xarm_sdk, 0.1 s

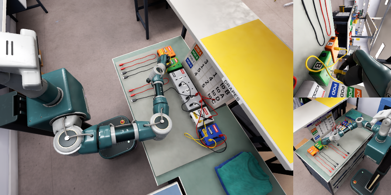R 644 187 927, 79 6 -61, 1 99 11, 1, tips 16 35 124, 16 56 125, 7 45 63, -10 43 56, -22 41 51. Base. Camera 330 -315 1723, 9 37 -92, 93 -36 -5
arm.set_servo_cartesian([644.0, 187.1, 926.5, 169.6, 51.6, 171.4])
arm.set_gripper_position(9)
arm.move_thumb(16.2, 34.7, 124.4)
arm.move_index(16.0, 56.3, 125.3)
arm.move_middle(6.6, 45.0, 62.8)
arm.move_ring(-10.4, 43.0, 56.1)
arm.move_little(-21.7, 41.4, 51.0)
base.move(0.0, 0.0, 0.0)

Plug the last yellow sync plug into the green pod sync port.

arm.set_servo_cartesian([648.2, 186.6, 918.2, 169.7, 51.7, 171.4])
arm.set_gripper_position(0)
arm.move_thumb(17.2, 43.2, 121.9)
arm.move_index(17.0, 49.3, 122.8)
arm.move_ring(-10.6, 42.7, 56.2)
arm.move_little(-21.2, 41.1, 51.6)
